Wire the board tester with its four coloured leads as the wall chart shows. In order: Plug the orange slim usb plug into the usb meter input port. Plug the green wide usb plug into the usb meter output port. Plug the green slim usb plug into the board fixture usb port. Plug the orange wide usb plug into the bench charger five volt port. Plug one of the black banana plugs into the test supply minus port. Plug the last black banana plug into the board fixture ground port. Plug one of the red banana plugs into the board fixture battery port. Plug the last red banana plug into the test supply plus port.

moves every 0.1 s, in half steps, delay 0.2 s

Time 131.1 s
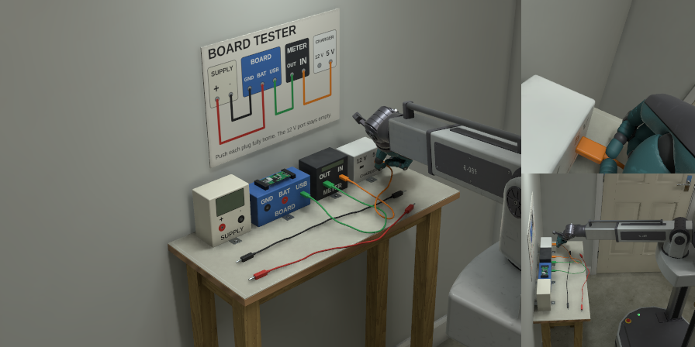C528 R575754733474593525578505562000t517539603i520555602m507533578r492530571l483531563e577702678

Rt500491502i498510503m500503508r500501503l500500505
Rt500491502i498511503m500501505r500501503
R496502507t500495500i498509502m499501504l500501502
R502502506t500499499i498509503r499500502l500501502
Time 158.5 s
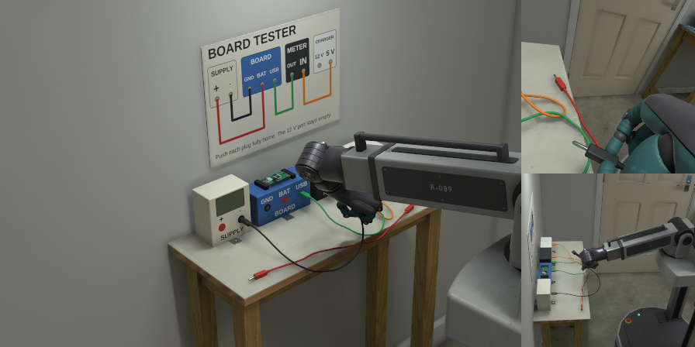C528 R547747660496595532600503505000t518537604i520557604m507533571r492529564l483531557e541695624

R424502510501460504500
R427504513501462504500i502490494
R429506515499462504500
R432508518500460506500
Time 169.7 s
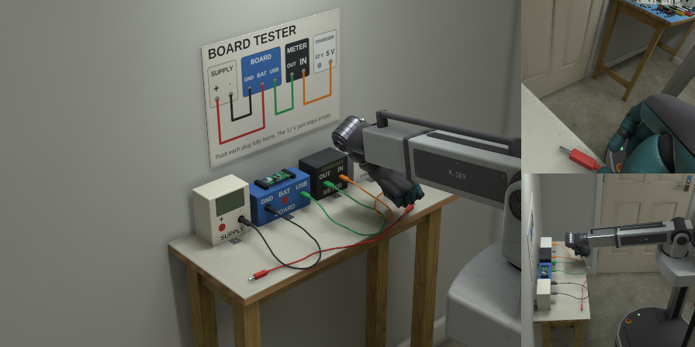C528 R582755688515594529583504444004t518531604i518564605m506536587r491531578l482532570e562702666

hold
R500500500
hold
hold
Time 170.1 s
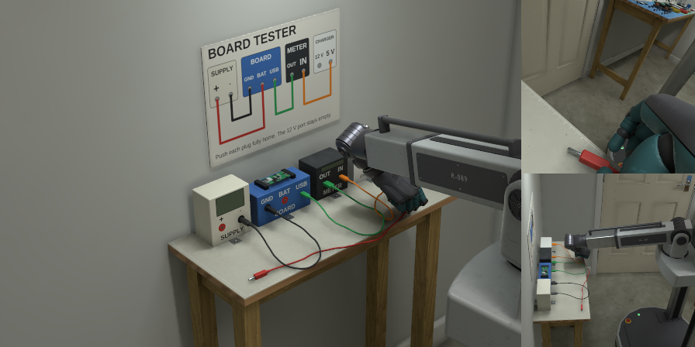C528 R583758689516594529582503443004t518531604i518564605m506536587r491531578l482532570e563705667

R503510503500498500500
R505518505
R503520503
R501518502
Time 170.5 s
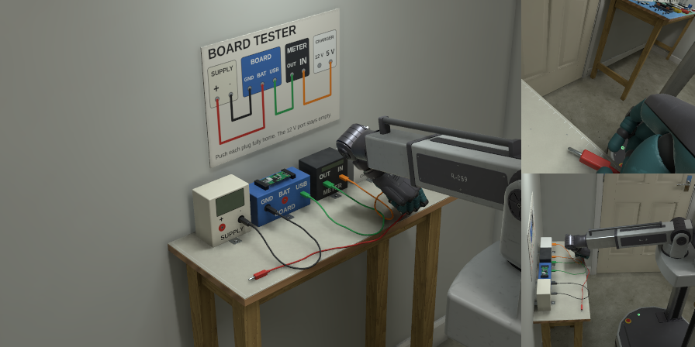C528 R584760690516594529583503444004t518531604i518564605m506536587r491531578l482532570e563706667

R501516502
R501514502
hold
hold
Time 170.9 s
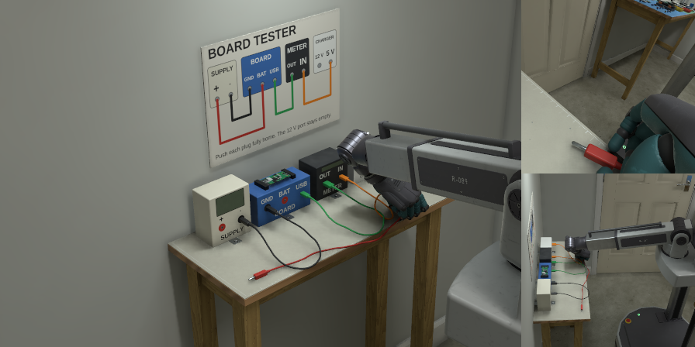C528 R584763690516594529583503444004t518531604i518564604m506536587r491531578l482532570e563709667

Rt500502500i500500501
R496506501t500505500i500497501
hold
Ri500497501
Rt499503500i500496500
Ri500496500
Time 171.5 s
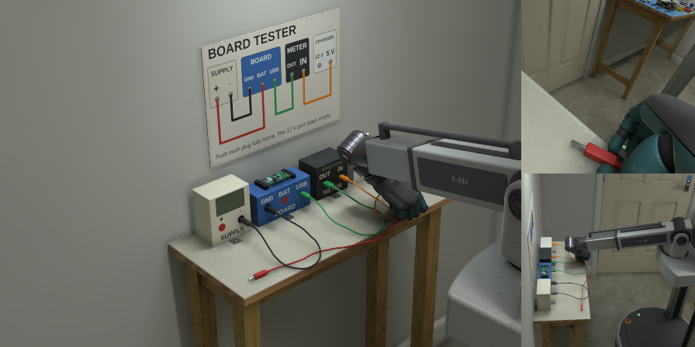C528 R584763690516594529583503444000t518534604i519561603m506536587r491531578l482532570e563709667

Rt499500501i500500501
Rt499501499i500498499m500500499r500499498l501500499
Rt500505497i501495497m500498496r500499496l501499497
Rt500508496i501492496l502499496
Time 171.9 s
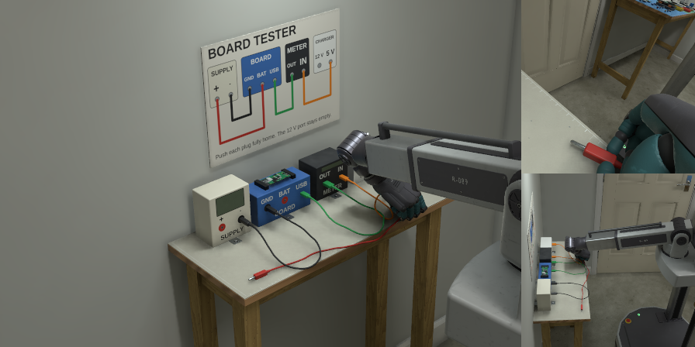C528 R584763690516594529583504444000t518536604i519559603m506536586r491531578l482532570e563709667

Rm500498496r500499496l502499496
Rt501509496i502491496m500498496r500499496l502500496
Rm500498496r500499496l501499496
Rm500499496r500499496l501499496
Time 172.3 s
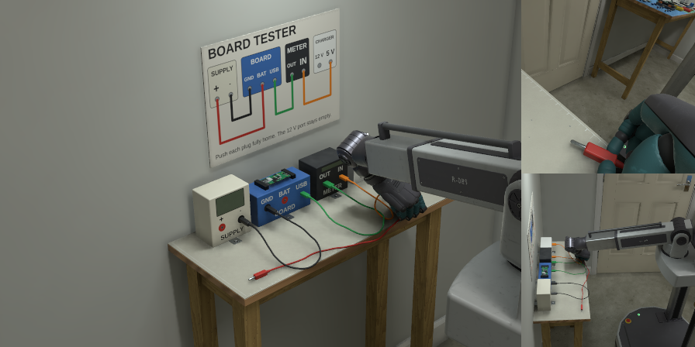C528 R584763690516594529583504444000t518537603i519558603m506534582r492530574l483531565e563709667

R501502502t500508496m501499496r500499496l501499496
R501494502m501499496r500499496
R501486502m500499496r500499496l500500498
R501480502t500507496i500493496m500499496r500499496
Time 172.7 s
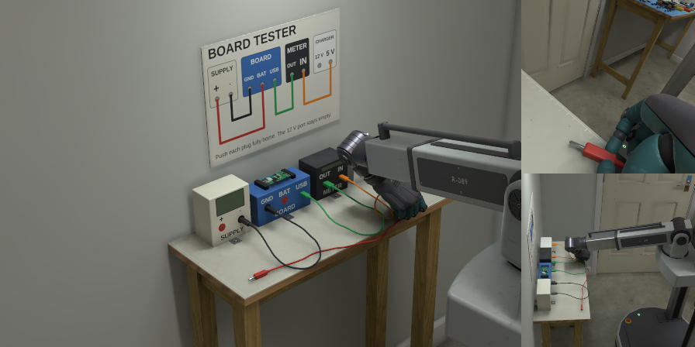C528 R584763690516594529583504444000t518537604i521558604m507532577r492529570l484530560e563709667

R498476501500498500500t500504497i499495497m500500496r500500496l500501499
R494466500500496500500t500503498i499496498
R487456497500492500500m500501498
R469458494501482502500r500501497
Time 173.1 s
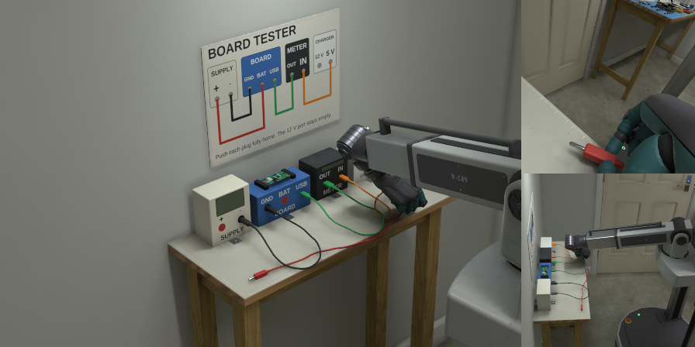C528 R584757690515594529583504445000t518537604i519558604m507532572r492528566l483530558e563704666

R452468490501472502500
R441474487501466502500
R436476486501462502500
R434478485501462502500
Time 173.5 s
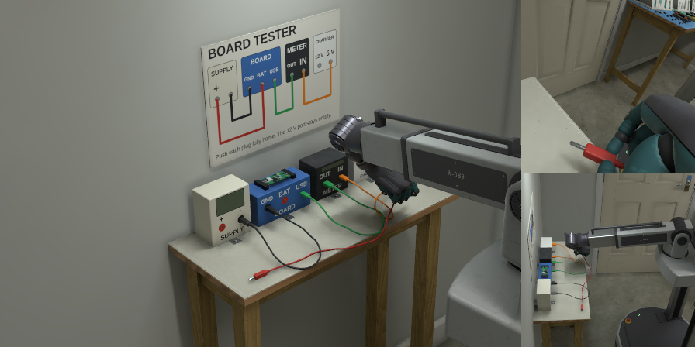C528 R574750688509594532592505461000t518537604i519558604m507533571r492529565l483531557e557697659

R434480487501462502500
R434482487501462504500
R434488487501460504500
R434492485503460503500t501503498i501495497
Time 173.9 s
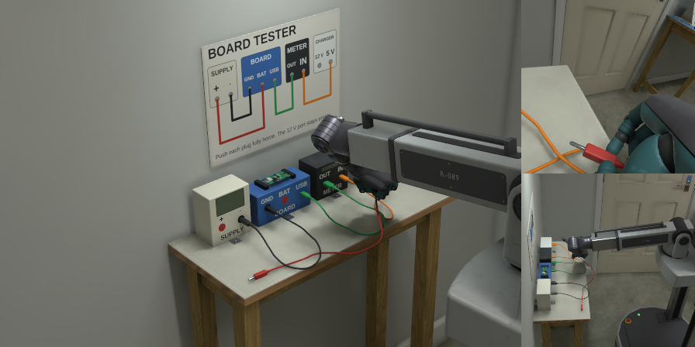C528 R560745684498594533599506487000t518537604i519558604m507533571r492529565l483531557e549693649

R434496487503462503500t501504498
R434502487501462504500t501505497i501493496m500500499
R434506487501460504500t500504498i501494497l501500500
R434510487501460504500t500505497i501494496
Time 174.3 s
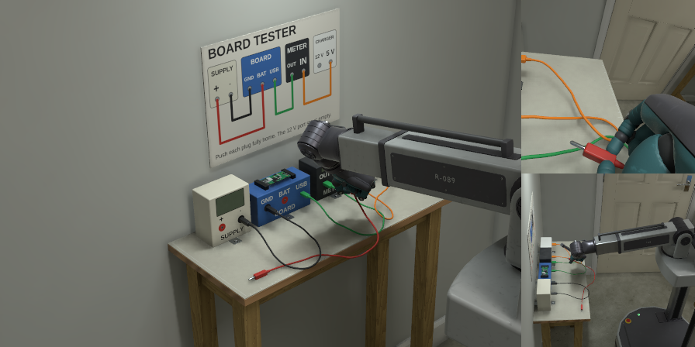C528 R546744681487594532598508516000t518537604i519558604m507533571r492529565l483531557e543692640

R434514487501460502500t501506497i502493496
R434518487501462502500t501507496i502492495
R437518488501464504500t501508496i502491495
R443520495501468504500t501509495i501491494
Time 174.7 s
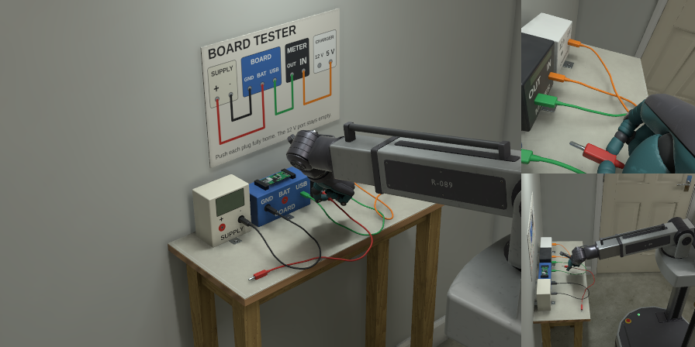C528 R531747678478594527590509543000t518537604i520558604m507533570r492529565l483531557e538694633

R449522501501474504500
R461524510499484502500
R475524515499492502500
R489516511t501507496i501493496r499500498
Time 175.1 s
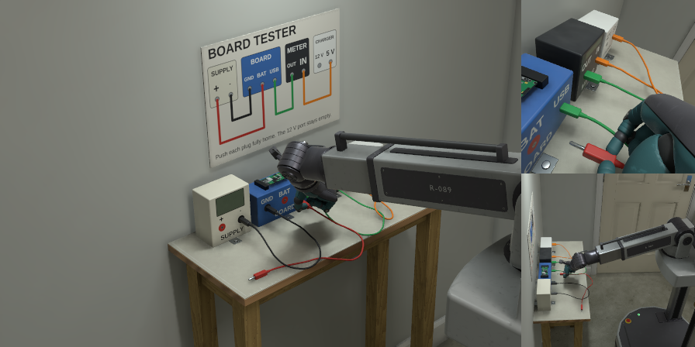C528 R520752677471593523580510559000t518537604i519557603m507533570r492529565l483531557e533698631

R497506505500498500500t501504498i501496498
Rt501503498i501497498l500500501
Ri501496498
R499498504m500500501r500500499
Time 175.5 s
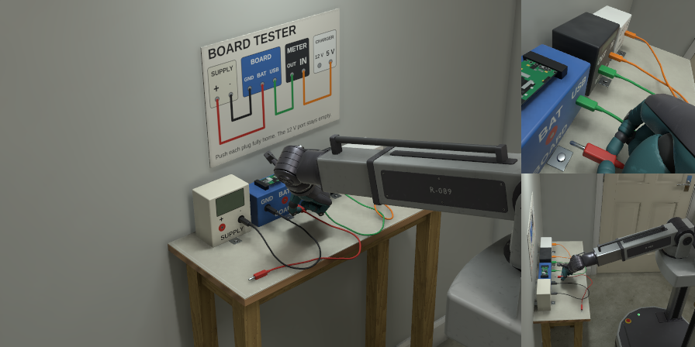C528 R519754679471593522579510561000t518537604i519558604m507533570r492529564l483531557e532700632

R492498510498502501500
R486496516498504499500
R486496516497502497500
R489498513
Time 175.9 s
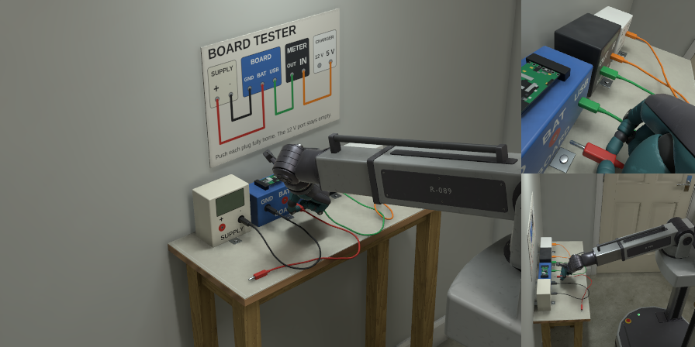C528 R517753680471593522580511560000t519537604i519558604m507533571r492529565l483531557e530699635

R492500510
R494502508
R494500508
R496500507
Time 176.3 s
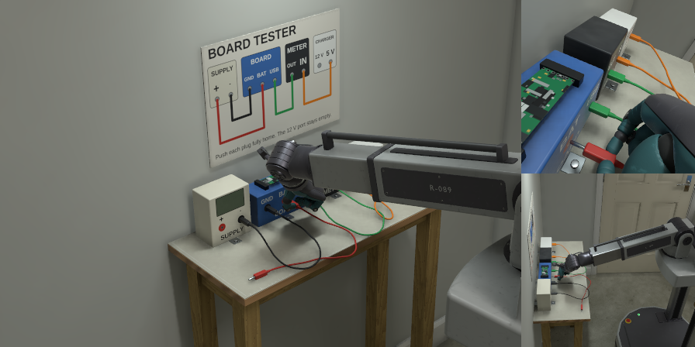C528 R515753682472594521580510560000t519537604i519558604m507533571r492529565l483531557e528699637

R498500507
hold
Ri501495497
Rt501504498i501494496
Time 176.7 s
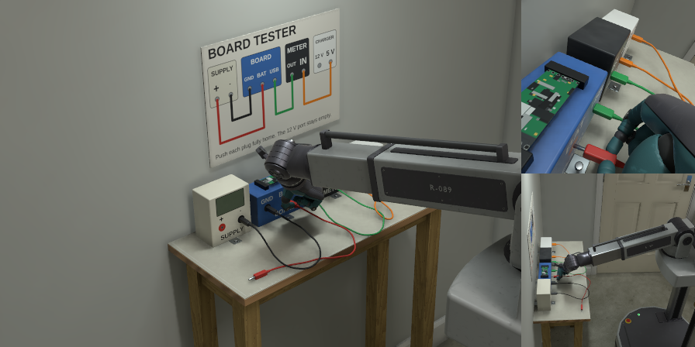C528 R515753683472594521580510560000t518537604i519558604m507533571r492529565l483531557e527699638

Rt501507497i501491495
R497502503t502513493i503486491m500500501l501500502
R495502503t503520487i505481485
R491502506t504521485l501500501
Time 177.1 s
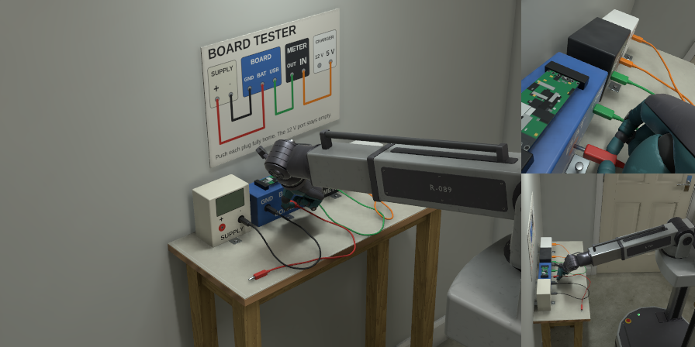C528 R514753683472594521580510560000t518537604i519557603m507532571r492529565l483531557e527699638

R490502511t504522485i505481485m500500499
R491502513r500500498
R490502511
R489502511
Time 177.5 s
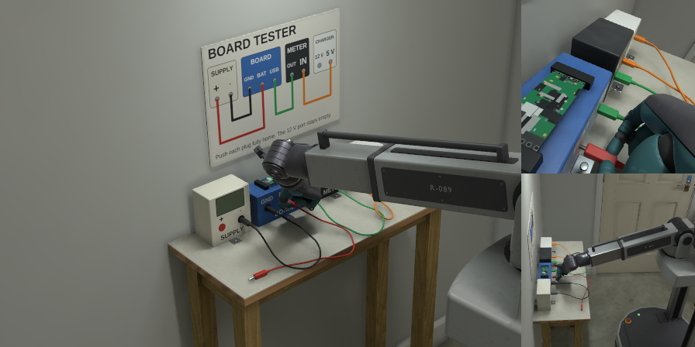C528 R513753684472594521580510559000t518537604i519557603m507532571r492529565l483530557e526699639

R489502513
R489502513
hold
hold
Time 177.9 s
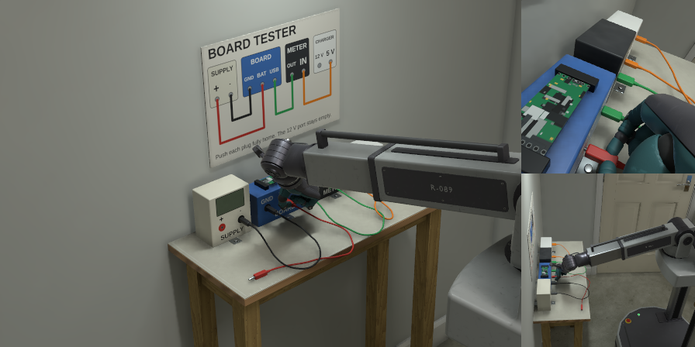C528 R512753685472594521580510559000t517537604i519557603m507532571r492529565l483530557e525700640

R502502499t504517489i504485489l500501500
R507502496t501506497i501494497r500500499l500501500
R507502496t499500500i500501500r500500501l500500501
Rt499499499r500500501l500499501
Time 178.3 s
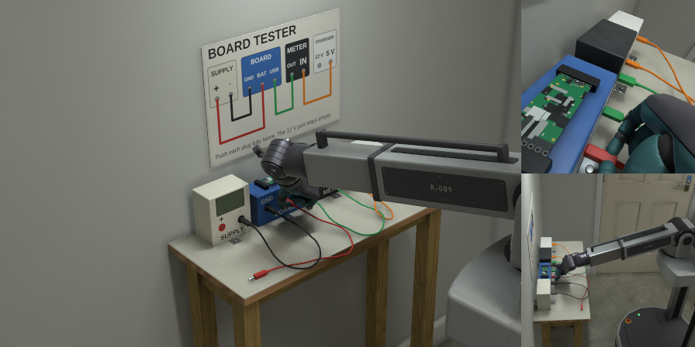C528 R513753685472594521580510560000t518537604i519557603m507532571r492529564l483531557e525700639

Rt499499500i500501500
R503500497t499499500r500500499
R508502492t499497500i500502500
R513502488t499496500i499503500
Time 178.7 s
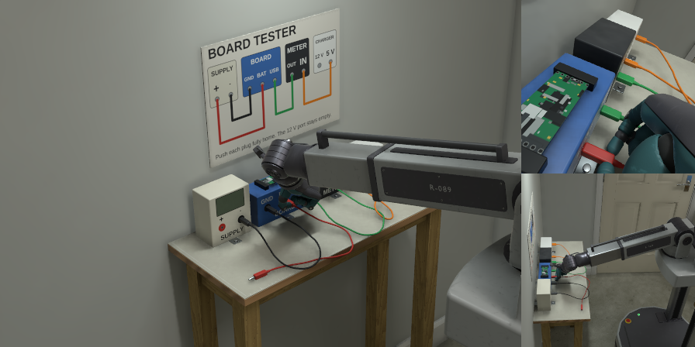C528 R513754684472594521580510560000t518535605i519559604m507532571r492529565l482530557e526699639

R510502491t499496499i499503500
Rt500499499m500502505r500500503l501500504
Rt501501500i500501501m500502507r499500503l500501508
Rm500500509r499502509l500501507
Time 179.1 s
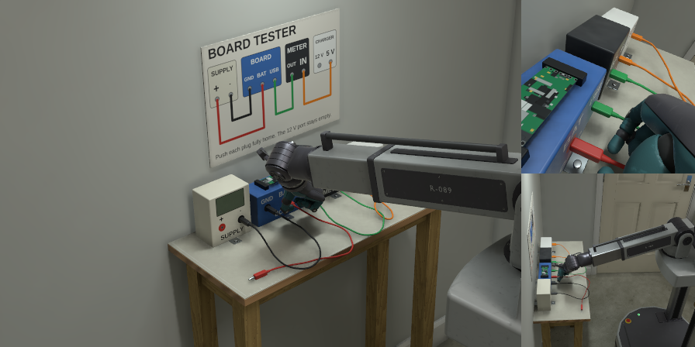C528 R515754682472594521580510560001t517531604i518562604m507533571r493529565l483530558e528700637

Ri500499500m499503512r499503510l499502510
R499498504t500504500i500495499l500502508
R497498505t500505500
Ri501495499
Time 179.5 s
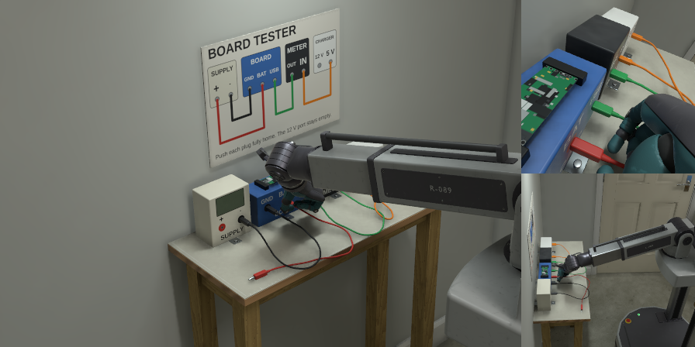C528 R515754683472594521580510560000t518533604i518561604m506535584r492531577l482532569e528700637

Ri501496499m500500501
Rt500502500i501496499
Rt500498499i500498499
Rt500500498i500498499m500500499r500499499l501500500
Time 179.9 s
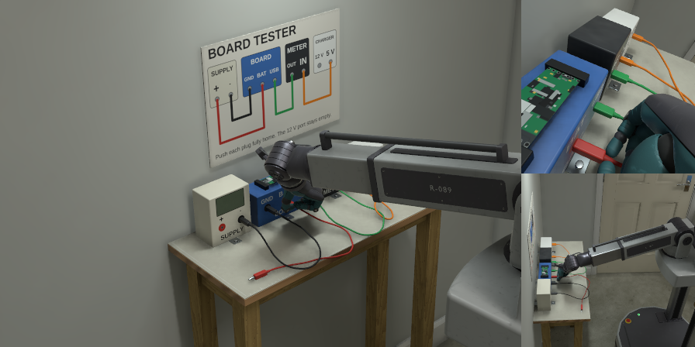C528 R515754683472594521580510560000t517537605i520556603m506536587r491532578l482532570e527700637

Rt501503497i501496498m500498496r500499496l501499497
R499502502t501505497i501495497l502499496
R497502505t501507497i501494496m500498496r500499496
R496502507t501507496i501493495m500498496r500499496l502500496
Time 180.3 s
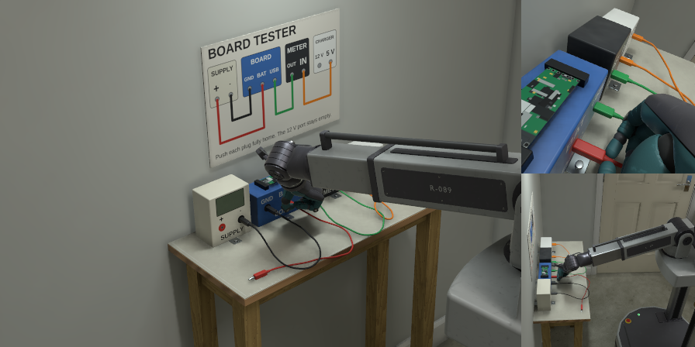C528 R515754683472594521580510560000t518537604i520555603m506535584r492531576l482531568e527700637

R494502508t501508496i502492495m500498496r500499496l501499496
R492502508t501509495i502491495m500499496r500499496l501499496
R492502510m500499496r500499496l501499496
Rm500499496r500499496l501500497
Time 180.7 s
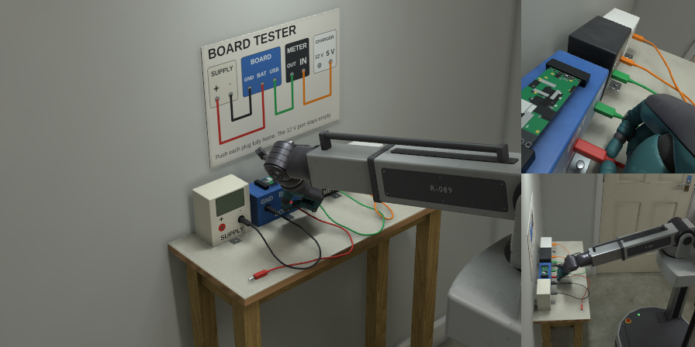C528 R514754683472594521580510559000t517538604i522556603m506533579r492530572l483530563e527700638

R492504508m501499496r500499496l501500497
Rm501499496r500499496
hold
Rm500500497r500500497l500501500
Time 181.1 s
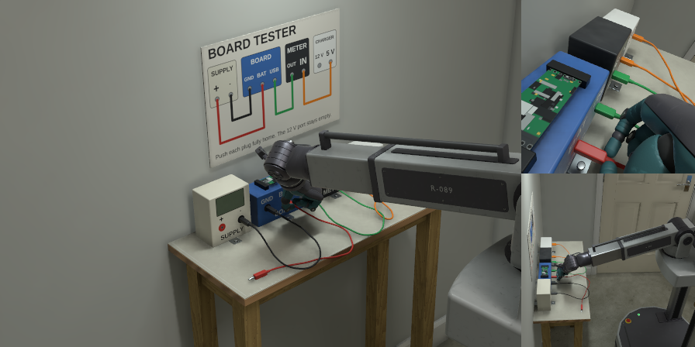C528 R514754683472594521580510559000t516538604i521556603m507532574r492529567l484530558e527700638

R495502505t503505497i500494496m499501502r499500500l500500502
R499502504t502500499i499501499m499502509r499501506l500501506
R499502504t501496499i498506501m499502511l499502512
Rt501495500i498508502m500503510r500501504
Rt501494501i498508503m500503505r500501503
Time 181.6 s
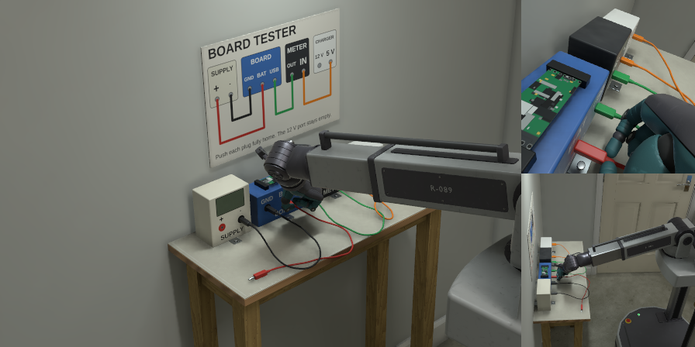C528 R514754683472594521580510560000t516537604i520556602m506533578r491529571l483530561e527700638

R501500502i499503501m500501503r500501503l500501502
R505500497t501499500m500501502l500501502
R507502494t500501500r500501502l500501502
R505502497i500499500
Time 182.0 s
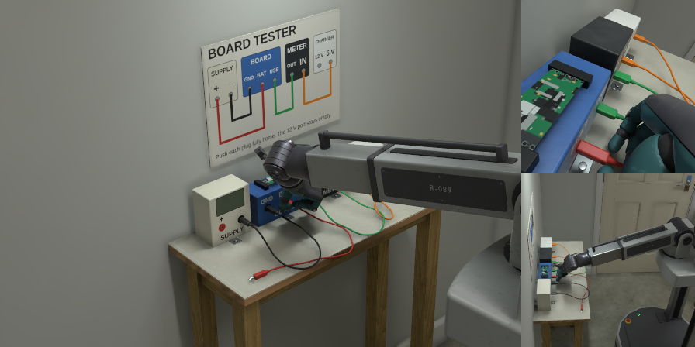C528 R514754684472594521580510560003t517531604i518564605m506535585r491530576l482532569e527700638

hold
hold
hold
R505480488500496500500t500497500i499503500
R506462476500488500500
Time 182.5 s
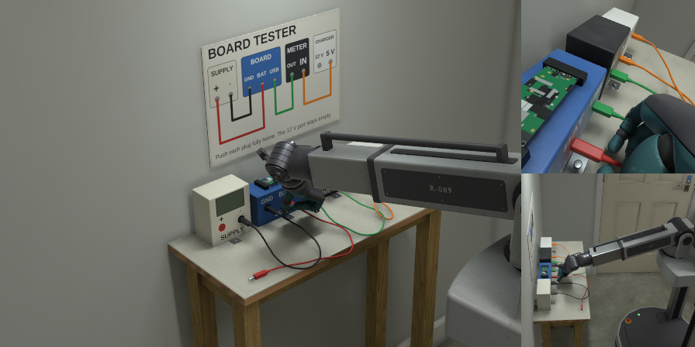C528 R515754683472594521580510560002t517532604i518563605m507536586r492531578l481533570e528700637

R502462468500478500500i500502500
R492474469502470499500i500501500
R486486471502464499500
R482492470500462500500
